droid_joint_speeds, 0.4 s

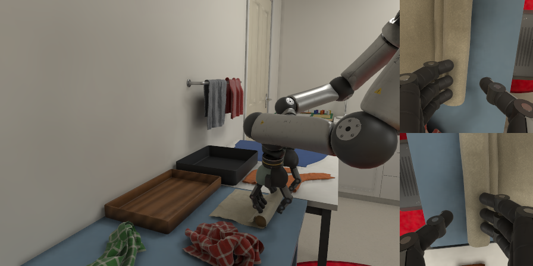R joints 39 33 -69 92 -67 -34 131, 438 -103 60, 4 20 -98, 100 -3 3, 36, tips 0 -27 145, 23 26 147, 0 26 147, -23 26 147. L joints 25 18 -44 85 -80 -53 119, 442 50 60, 3 -19 -98, -100 3 -4, 36, tips 0 28 145, 23 -26 147, 0 -26 147, -23 -26 147. Torso joints 901. Camera 283 869 448, 43 -88 -19, -90 -44 0

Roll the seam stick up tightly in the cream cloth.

[-0.03, 0.02, -0.01, 0.04, 0.02, -0.02, 0.01, 0.72, 0.000, 0.000, 0.000, 0.000, 0.000, 0.000, 0.000, 0.000, 0.000, 0.000, -0.003, 0.000, 0.05, 0.08, -0.17, 0.06, 0.07, 0.09, 0.09, 0.72, 0.000, 0.000, 0.000, 0.000, 0.000, 0.000, 0.000, 0.000, 0.000, 0.000, 0.000, 0.000, 0.002]
